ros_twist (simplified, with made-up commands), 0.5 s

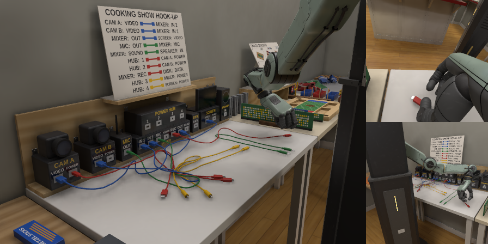R -235 -520 42, -36 -6 -93, -9 100 -3, 7, tips 23 38 129, 24 75 130, 8 53 89, -14 48 80. Base. Camera 624 500 426, -33 -90 -27, -94 35 -1

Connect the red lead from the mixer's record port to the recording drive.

twist: {linear: {x: 0.000, y: -0.001, z: -0.041}, angular: {x: 0.00, y: 0.00, z: 0.00}}
gripper: {position: 0.007}
thumb: {thumb_x: 0.000, thumb_y: 0.000, thumb_z: 0.000}
index: {index_x: 0.000, index_y: 0.000, index_z: 0.000}
middle: {middle_x: 0.000, middle_y: 0.000, middle_z: 0.000}
ring: {ring_x: 0.000, ring_y: 0.000, ring_z: 0.000}
cmd_vel: {linear: {x: 0.000, y: 0.000}, angular: {z: 0.000}}
